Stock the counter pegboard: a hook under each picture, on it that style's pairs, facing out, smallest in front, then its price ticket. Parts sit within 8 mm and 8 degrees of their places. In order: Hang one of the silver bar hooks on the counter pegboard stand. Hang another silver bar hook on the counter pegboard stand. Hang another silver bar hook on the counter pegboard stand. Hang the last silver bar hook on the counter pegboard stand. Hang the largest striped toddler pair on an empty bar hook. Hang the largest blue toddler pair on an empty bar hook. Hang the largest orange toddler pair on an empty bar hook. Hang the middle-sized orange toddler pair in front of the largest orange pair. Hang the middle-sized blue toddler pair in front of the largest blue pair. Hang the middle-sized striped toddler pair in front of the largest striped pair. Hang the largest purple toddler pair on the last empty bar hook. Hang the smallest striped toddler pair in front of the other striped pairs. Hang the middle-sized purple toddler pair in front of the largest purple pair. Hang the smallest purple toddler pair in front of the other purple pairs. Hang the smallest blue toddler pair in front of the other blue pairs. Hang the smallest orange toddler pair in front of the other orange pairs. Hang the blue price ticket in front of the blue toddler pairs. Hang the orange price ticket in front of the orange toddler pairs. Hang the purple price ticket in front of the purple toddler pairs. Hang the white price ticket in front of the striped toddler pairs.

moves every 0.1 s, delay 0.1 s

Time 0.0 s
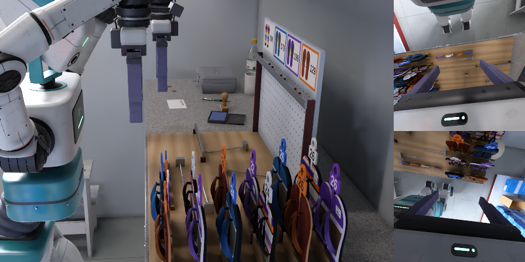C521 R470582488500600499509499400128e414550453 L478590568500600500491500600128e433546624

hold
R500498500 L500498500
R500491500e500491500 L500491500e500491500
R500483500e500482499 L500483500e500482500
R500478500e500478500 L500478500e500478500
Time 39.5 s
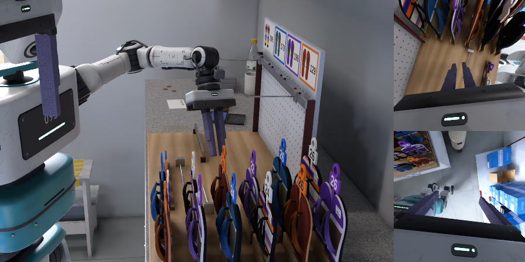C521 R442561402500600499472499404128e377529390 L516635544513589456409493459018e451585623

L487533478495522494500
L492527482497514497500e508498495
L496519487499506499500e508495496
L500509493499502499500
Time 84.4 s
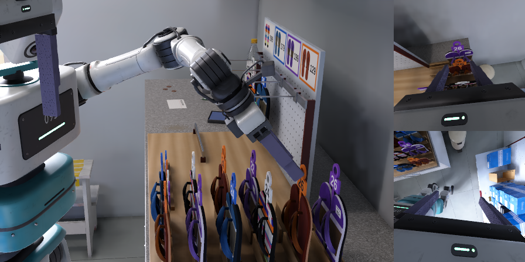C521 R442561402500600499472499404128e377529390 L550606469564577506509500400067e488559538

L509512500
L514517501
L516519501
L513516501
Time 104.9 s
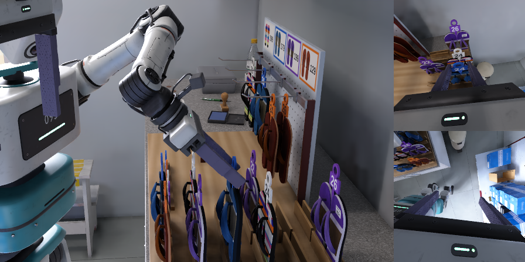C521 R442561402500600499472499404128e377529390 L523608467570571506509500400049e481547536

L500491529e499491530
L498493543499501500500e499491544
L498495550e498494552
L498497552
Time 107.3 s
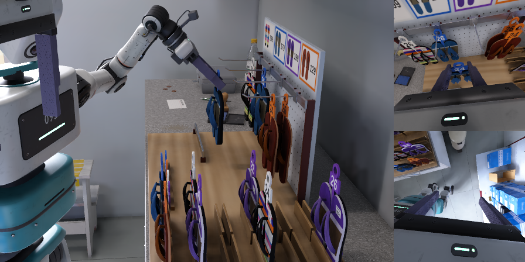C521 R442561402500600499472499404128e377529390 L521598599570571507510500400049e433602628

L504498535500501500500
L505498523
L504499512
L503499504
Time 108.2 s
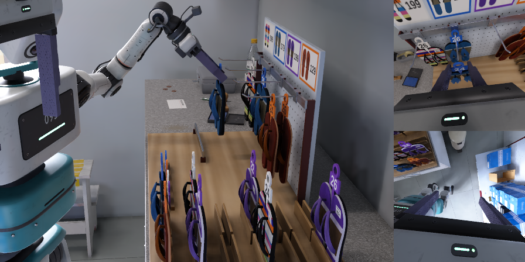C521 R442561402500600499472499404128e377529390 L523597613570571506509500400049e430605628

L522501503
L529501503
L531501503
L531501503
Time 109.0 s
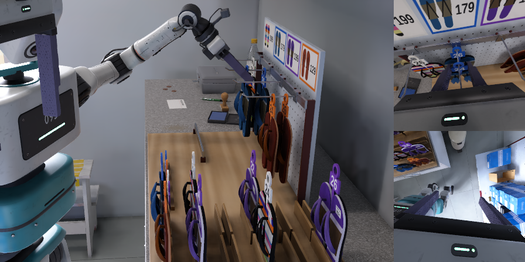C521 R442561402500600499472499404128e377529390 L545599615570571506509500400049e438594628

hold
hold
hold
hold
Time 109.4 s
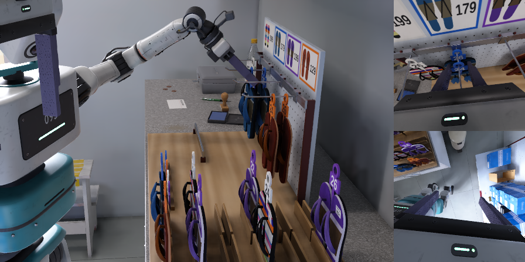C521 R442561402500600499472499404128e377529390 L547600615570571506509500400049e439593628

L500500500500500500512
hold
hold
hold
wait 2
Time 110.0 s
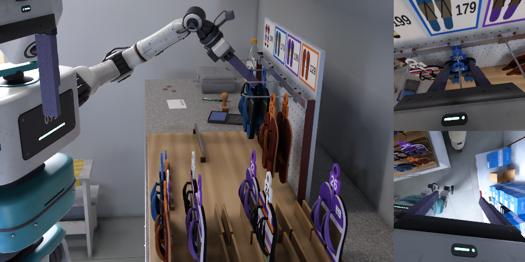C521 R442561402500600499472499404128e377529390 L547600615570571506509500400061e439593628

hold
hold
L494494499
L488487498
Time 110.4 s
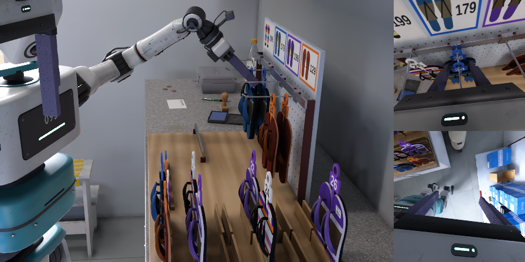C521 R442561402500600499472499404128e377529390 L547600615570571506509500400061e439593628

L479478495
L472471490501500499506
L471470479
L475472468501500498500
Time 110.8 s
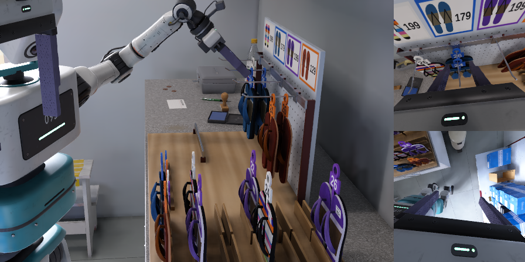C521 R442561402500600499472499404128e377529390 L539591613571570507509501400061e438594628

L483478458501500497500
L490485452501500497500
L496492449501501497500
L500497447501501496500
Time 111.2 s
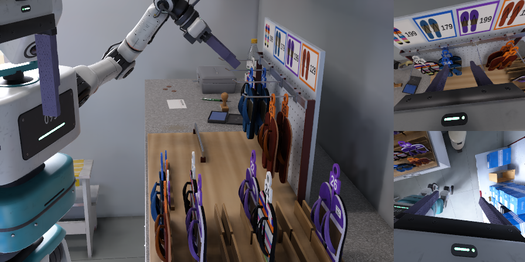C521 R442561402500600499472499404128e377529390 L530581596574567508509502400067e441589627

L501499447501501497500e517477492
L500501447501501497500e518473490
L499503448e520470486
L498507448499500499500e522470483
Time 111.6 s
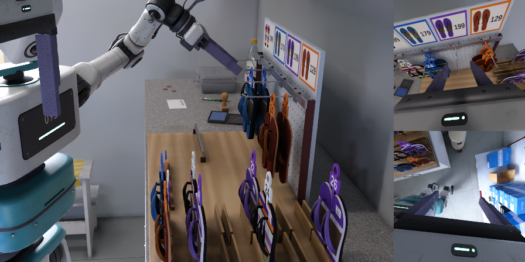C521 R442561402500600499472499404128e377529390 L530580573578562509508503400067e449579623

L498509448499500499500
L498510448499501499500
L497511448498501499500
L496513449498501500500e525474468
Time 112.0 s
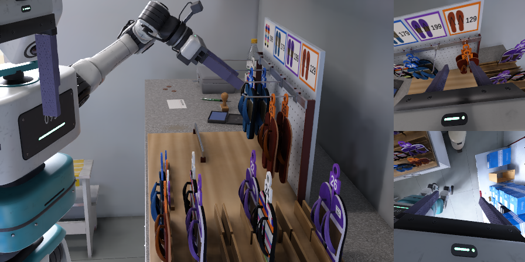C521 R442561402500600499472499404128e377529390 L529584550579561509509503400067e460565614

L497514449498501501500e524473463
L498514449
L499513449498500502500
L499513449
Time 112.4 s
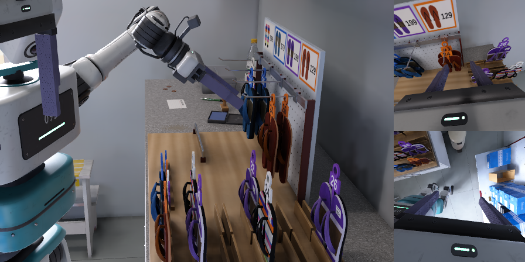C521 R442561402500600499472499404128e377528390 L527590527579561507508501400067e471554597

L500513449499501502500e519487451
L501513449499501503500e516490450
L501513449499500503500e514495450
L502514449500500503500e512499449
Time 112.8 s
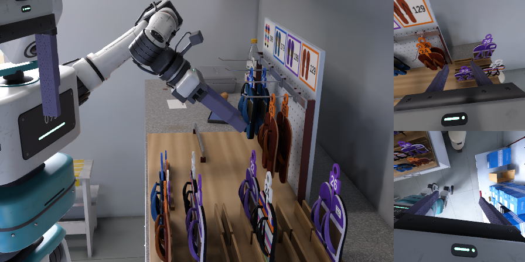C521 R442561402500600499472499404128e377528390 L527596504576565506509500400067e480548575

L503514449500501503500e509502450
L504514450499501503500
L506516454499500503500
L509517459500500503500
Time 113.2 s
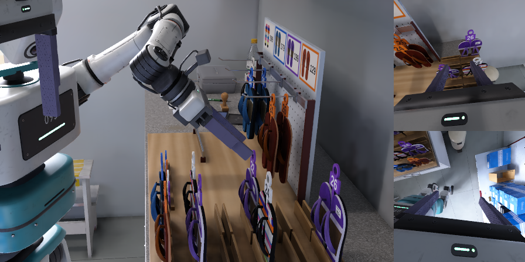C521 R442561402500600499472499404128e377529390 L528602481573568507509500400067e484548551

L510516471
L510513483
L507507493499501500500
L504502499
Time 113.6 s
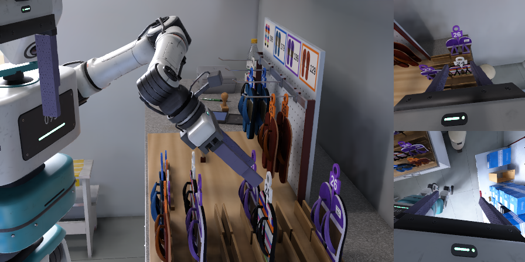C521 R442561402500600499472499404128e377529390 L531609468570571507510501400067e485553537

L502500501
hold
hold
hold
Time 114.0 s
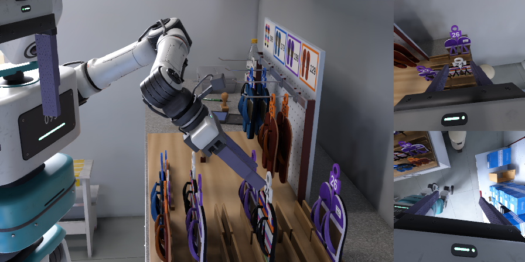C521 R442561402500600499472499404128e377529390 L532610467570571506509500400067e486554538

L505504501
L510510501
L515516502
L517518502
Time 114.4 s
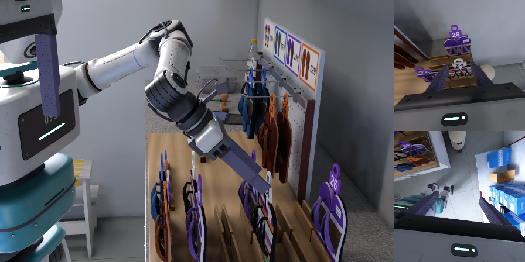C521 R442561402500600499472499404128e377529390 L535613468570571506509500400067e486555538

L514515501
L509509501
L504504500
hold
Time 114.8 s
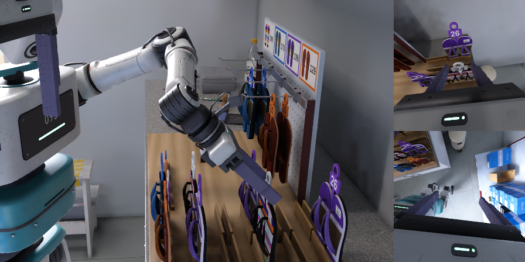C521 R442561402500600499472499404128e377529390 L541618468570571506509500400067e488559538

L500500500
L500500500500500500478
hold
hold
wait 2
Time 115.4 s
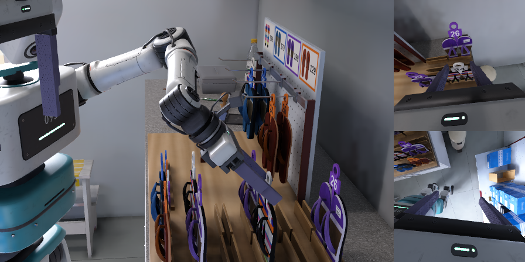C521 R442561402500600499472499404128e377529390 L541619468570571506509500400055e488559538

hold
hold
L500500500500500500495
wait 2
L500492500
L500482500
L500469500
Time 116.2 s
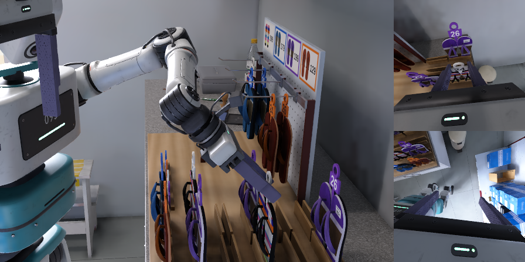C521 R442561402500600499472499404128e377529390 L541617468570571506509500400049e488559538

L499458501
L497452503499500500500
L495450506497500501500e489477510
L489454512494500502500
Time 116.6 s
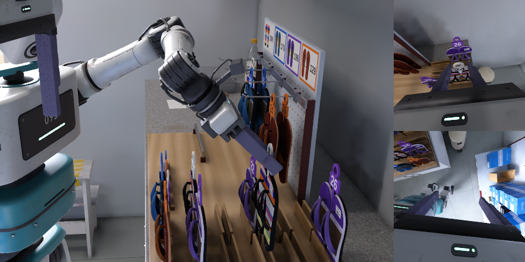C521 R442561402500600499472499404128e377529390 L540600469570571506509500400049e485552539

L483460519491499502500
L477474527488499503500
L472488534486500504500
L472498540488501504500
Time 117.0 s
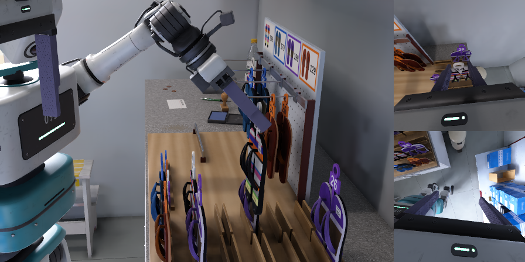C521 R442561402500600499472499404128e377529390 L533583477567574496509487401049e482545553

L475503544491501504500
L480506547495501503500
L483506549499502502500
L486507551502502501500
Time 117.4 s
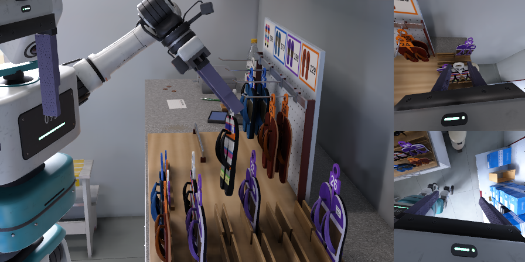C521 R442561402500600499472499404128e377529390 L522583496564575484508472404049e479550580

L489507552504502500500e479516544
L491507553506503500500
L492507553507503500500
L493507553507502499500
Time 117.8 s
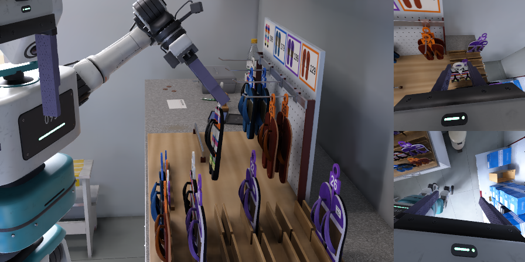C521 R442561402500600499472499404128e377529390 L517586519564576485504477403049e471558601

L494506553508502498500
L495505554508503498500
L496506553507502498500
L496506553506501498500
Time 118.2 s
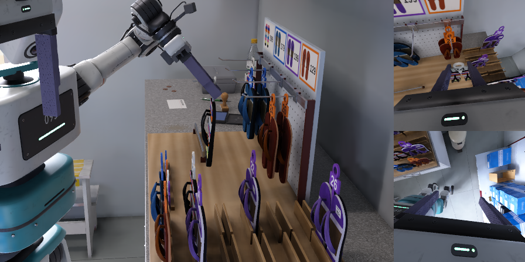C521 R442561402500600499472499404128e377529390 L515589543565575490499488401049e459571616

L496505553506501499500
L497505553505501499500
L498505553504500498500
L498505554504500498500
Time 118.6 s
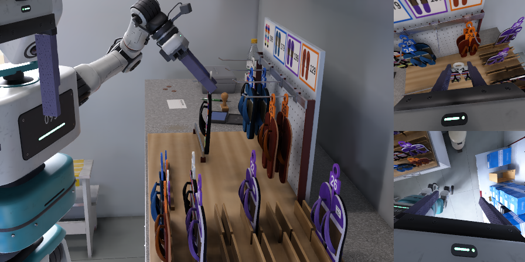C521 R442561402500600499472499404128e377529390 L514591566567574495496496400049e444585626

L498504554504499499500e473529505
L499503553e479527502
L500503552502498499500
L500504553501497499500
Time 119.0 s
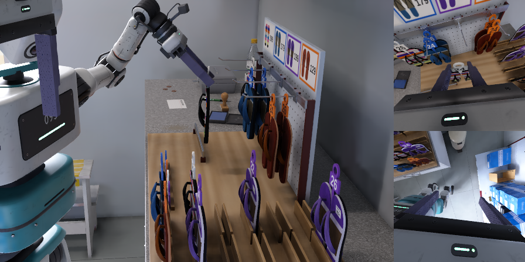C521 R442561402500600499472499404128e377529390 L513593590569573498497501400049e431599629

L500503553501497499500
L500502553500497499500e489514498
L501502553500496499500
L503502553500496499500
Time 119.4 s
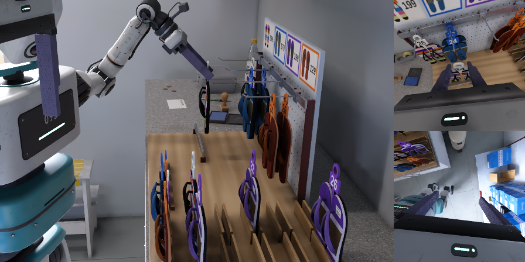C521 R442561402500600499472499404128e377529390 L513595614570572501501501400049e424606629

L504503553500496499500
L506502550500496499500e501499500
L508502545500496499500e507498500
L511501533e507494501
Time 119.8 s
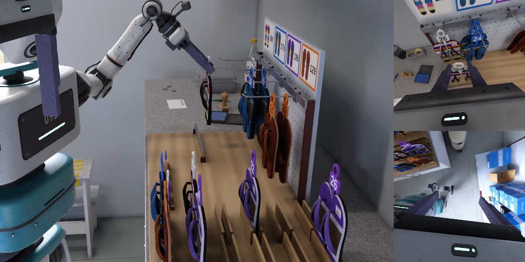C521 R442561402500600499472499404128e377529390 L515596637570571504506500400049e422607629

L512500521
L509499510
L505498503500499500500
L502499500500499500500
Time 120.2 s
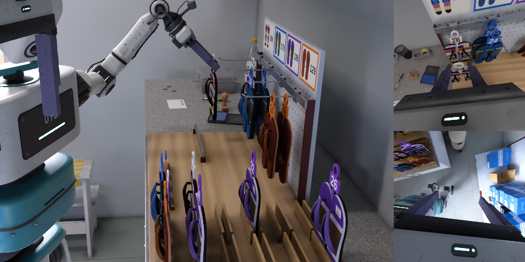C521 R442561402500600499472499404128e377529390 L520597648570571506508500400049e424605629

hold
hold
hold
L506499500
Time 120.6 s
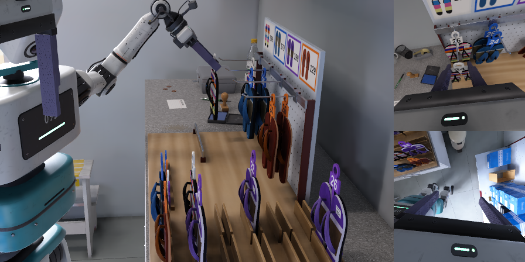C521 R442561402500600499472499404128e377529390 L520597648570571506509500400049e425605629

L513500501
L522501502
L529501503
L531501503
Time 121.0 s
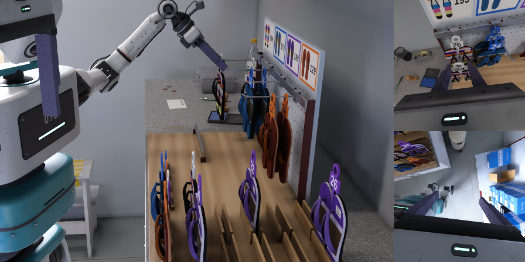C521 R442561402500600499472499404128e377529390 L528597649570571506509500400049e427602629

L531502503
L529503502
L525504502
L516505502
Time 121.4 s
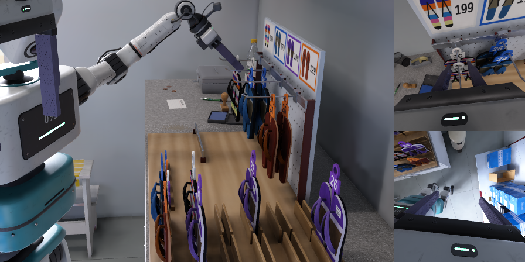C521 R442561402500600499472499404128e377529390 L541598650570571506509500400049e434595629

L507505501
L502502500
L500500500
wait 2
L500500500500500500513
hold
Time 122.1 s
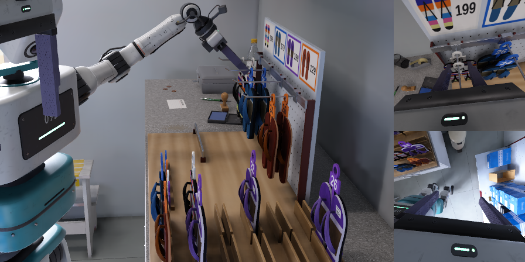C521 R442561402500600499472499404128e377529390 L544600650570571506509500400049e436593628

hold
hold
hold
hold
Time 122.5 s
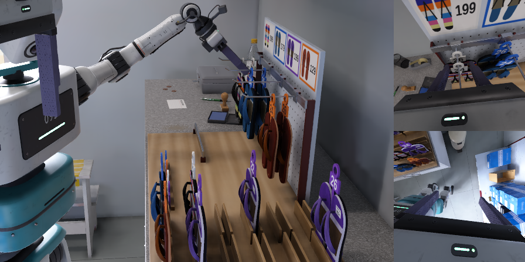C521 R442561402500600499472499404128e377529390 L544600650570571506509500400062e436593628

L494494499
L487486498
L479477494
L474470487500500499506e499504500
